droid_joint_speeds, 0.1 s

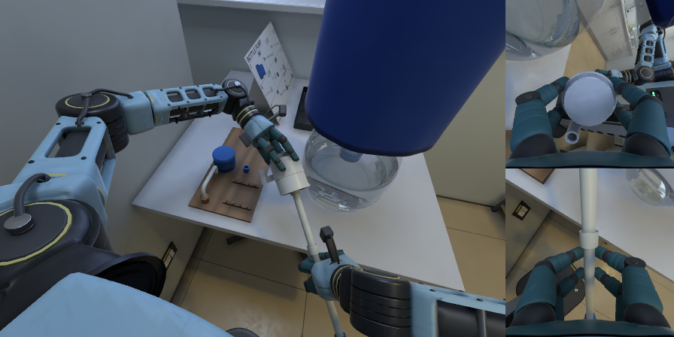R joints 85 26 -110 131 -139 66 -24, 344 29 794, 37 33 -87, 77 -64 8, 8, tips 18 -13 129, 19 11 130, -19 11 130, -19 -13 130. L joints 76 60 -88 79 -27 81 -121, 467 195 911, -23 -89 -39, -46 -26 85, 51, tips 19 33 130, 19 -35 131, -19 -38 131, -19 37 131. Torso joints 613. Base. Head 35 48. Camera 118 47 1311, 55 38 -74, 57 -82 0

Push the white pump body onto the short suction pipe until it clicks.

[0.00, 0.00, 0.00, 0.00, 0.00, 0.00, 0.00, 1.00, 0.000, 0.000, 0.000, 0.000, 0.000, 0.000, 0.000, 0.000, 0.000, 0.000, 0.000, 0.000, -0.05, 0.03, -0.01, 0.13, -0.01, -0.12, 0.00, 0.67, 0.000, 0.000, 0.000, 0.000, 0.000, 0.000, 0.000, 0.000, 0.000, 0.000, 0.000, 0.000, 0.000, 0.000, 0.000, 0.00, 0.00, 0.00]
